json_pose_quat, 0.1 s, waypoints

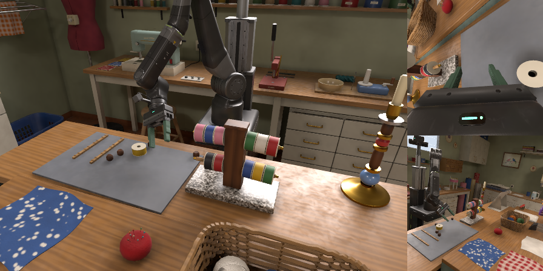R 463 -146 89, 69 34 -63, -7 -84 -53, 63. Base. Camera 1212 255 570, -84 -27 -48, -31 95 0
{"arm": {"position": [0.463, -0.146, 0.089], "rotation": [0.244, -0.893, 0.136, -0.352], "gripper": 0.063}, "base": [0.000, 0.000, 0.000]}

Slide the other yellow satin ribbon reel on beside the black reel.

{"arm": {"position": [0.450, -0.196, 0.083], "rotation": [0.094, -0.920, 0.061, -0.375]}, "base": [0.000, 0.000, 0.001]}
